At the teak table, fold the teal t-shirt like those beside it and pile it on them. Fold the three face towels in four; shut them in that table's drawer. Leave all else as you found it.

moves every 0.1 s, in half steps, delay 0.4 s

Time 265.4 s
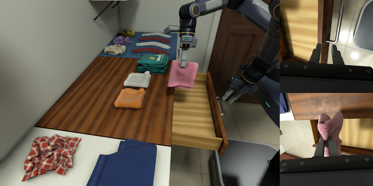C538 R546595421492590458517543589010e616535489 L601636408463593507591538483027e598518365

R523512491 L450472437
R523514491 L449474443
R523514491498498499500 L446474451499500502500
R521514490 L443478459499500502504
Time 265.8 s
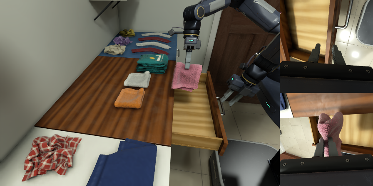C538 R551597420492590458517543589010e618533490 L593628395464593507591537483031e604510347

R519516489497500501500e500508507 L433480464499500502500
R518516490e500508507 L424480470501500503506
R516518489 L418482476501500503500
R516520489 L413482480500500504509
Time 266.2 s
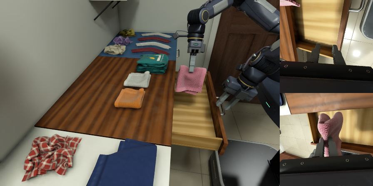C538 R555600418492590458517543589010e619532492 L581623382463593507591537483031e613505333

R515520488 L413486487
R514520490499500502500 L412488493
R514522490 L417492504501500503500e458532495
R511522490 L423496517501500506504e456534502
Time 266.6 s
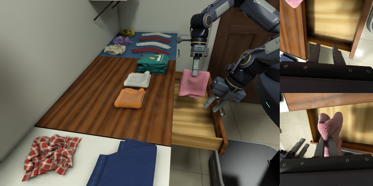C538 R559604415492590457517544588010e619533493 L565619375462592507591539483031e615506327

R511522490498500499500 L423498527
R507522493 L430498536500500504503
R507522493 L430498543501500506500
R507522493499500502500 L435498546
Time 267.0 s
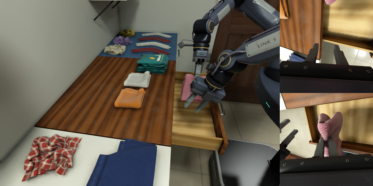C538 R562609413491589456517545588010e619534492 L545616374461592508590540483040e608511325

R506520494 L439498546500500504500
R503520495 L441498550501500506504
R503520495 L448500547
R503520495497500501500 L452502545501500503500
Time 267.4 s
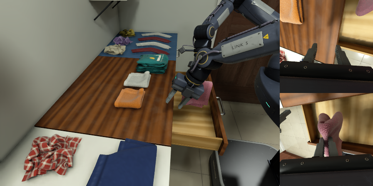C538 R563615411492589455517545588010e617535492 L528617381458591508589543483047e598519330

R505518496e492520505 L457506544
R505518496 L461510546501500503500
R503518495 L466512545
R502518497 L467514543501500503503
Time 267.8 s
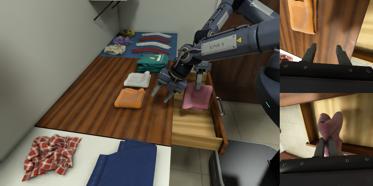C538 R564620410491589455517546587010e616537491 L515617392456590508588544484051e590527338

R501516498 L473514542
R501512498 L478514538501500503500
R503506499 L488508523
hold
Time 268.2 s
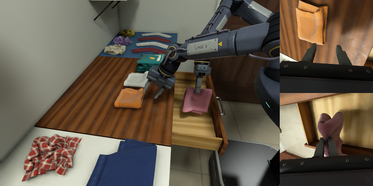C538 R564624409491588454516547587010e614540491 L506619402455589508588545484051e584535347

hold
R501498498
hold
hold
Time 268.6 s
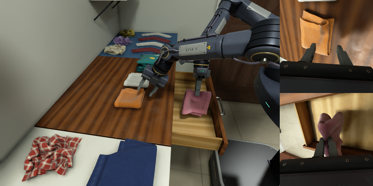C538 R564627409491588454516547587010e613541491 L501622409454589508587546484054e581542354

hold
hold
hold
L503496499
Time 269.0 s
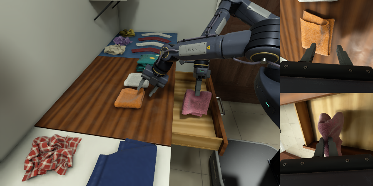C538 R564627408491588454516547587010e613541491 L501622409454588509587547484054e581542354

hold
L502498501
hold
hold
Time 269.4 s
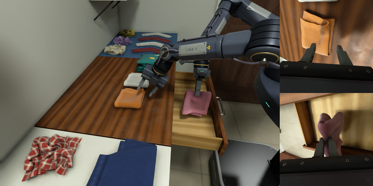C538 R564627408491588454516547587010e613541491 L501622409454588509587547484054e581542354

hold
R503522502497500501500
R503542507494500501500
R506542520489500502500
R509534537488500504500
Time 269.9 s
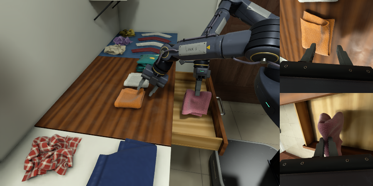C538 R564627408491588454516547587010e613541491 L501622410454588509587547484054e581542354

R512528555488500504500
R514526564487500501500e541554569
R514528566487500501500e545558567
R514532564489500502500e548560562
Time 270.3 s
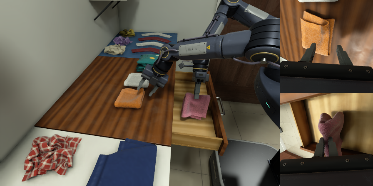C538 R564634410491586450516551585010e613547494 L501622410454588509587547484054e581542354

R511540560489500502500
R511546553490500501500
R510550547492500502500
R509548537494500501500
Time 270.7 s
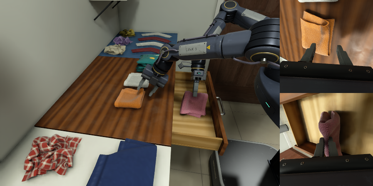C538 R567641424489581442515559580010e621557508 L501622410454588509587547484054e581542354

R508546529496502500500
R506540520497502501500
R504522512499500502500
R502506504
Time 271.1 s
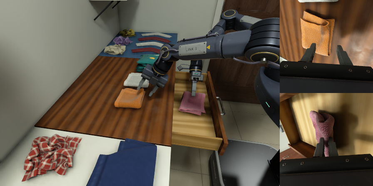C538 R569651436488576436514565575010e631571518 L501622410454588509587547484054e581541354

hold
hold
hold
hold
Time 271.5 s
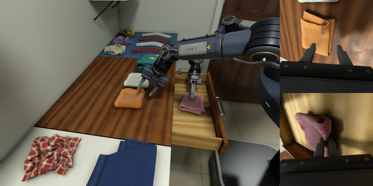C538 R570659441487574434514567573010e634579520 L501622410454588509587547484054e581541354

R501500498500500500510
R500500496500500500522
R500498493
R501494491
R500492496
R502490504
R503488514
